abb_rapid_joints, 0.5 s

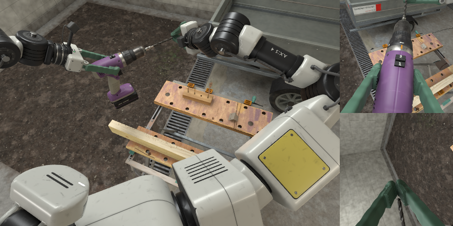R joints -12 111 63 115 -50 -17 33, 705 -430 452, 88 9 -47, -47 -10 -88, 0. L joints 137 8 -79 72 -57 19 -91, 655 -153 443, 13 -75 -65, -98 -18 1, 55. Torso joints 397. Camera 52 -193 948, 53 -15 -83, -35 -94 -6
T_ROB_R: MoveAbsJ [-12.2,110.7,63.0,114.6,-49.7,-16.7,32.9], vmax, fine, tool0;
T_ROB_R: g_MoveTo 0.0;
T_ROB_L: MoveAbsJ [137.1,8.2,-78.5,72.5,-57.0,18.9,-91.1], vmax, fine, tool0;
T_ROB_L: g_MoveTo 54.7;
Set_torso [396.5];

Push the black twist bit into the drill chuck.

T_ROB_R: MoveAbsJ [-12.1,110.2,62.9,114.2,-49.5,-15.9,31.8], vmax, fine, tool0;
T_ROB_R: g_MoveTo 24.0;
T_ROB_L: MoveAbsJ [137.1,8.6,-78.2,73.0,-56.8,18.8,-90.9], vmax, fine, tool0;
T_ROB_L: g_MoveTo 44.9;
